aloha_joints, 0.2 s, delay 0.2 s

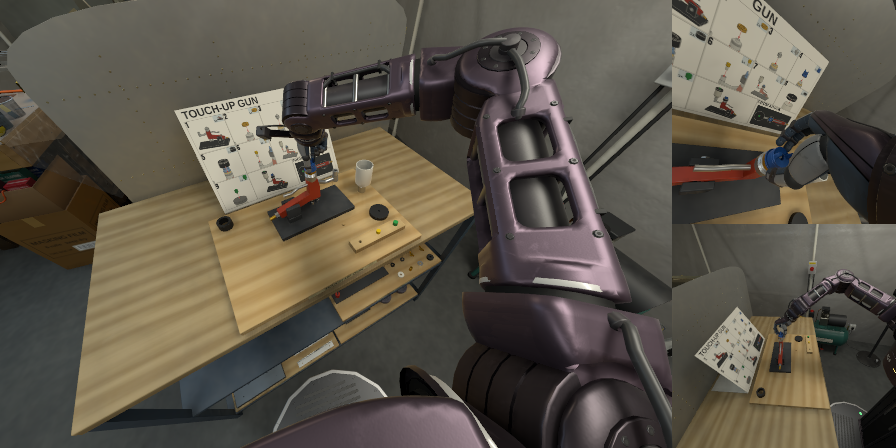R joints 115 28 -119 92 73 -67 88, 597 -109 1043, 1 0 -100, 95 -32 1, 30, tips 13 18 105, 20 60 105, 5 61 106, -8 33 55, -18 33 50. Torso joints 664. Base. Camera 124 -26 1380, 61 -20 -77, -31 -95 0
[2.012, 0.484, -2.078, 1.612, 1.275, -1.174, 1.535, 0.38, 0.013, 0.018, 0.105, 0.020, 0.060, 0.105, 0.005, 0.061, 0.106, -0.008, 0.033, 0.055, -0.018, 0.033, 0.050, 0.664, 0.000, 0.000, 0.000]

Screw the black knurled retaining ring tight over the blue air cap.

[2.058, 0.430, -2.020, 1.548, 1.363, -1.216, 1.443, 0.59, 0.013, 0.009, 0.105, 0.020, 0.069, 0.105, 0.005, 0.070, 0.106, -0.008, 0.033, 0.056, -0.018, 0.033, 0.050, 0.664, 0.000, 0.000, 0.000]
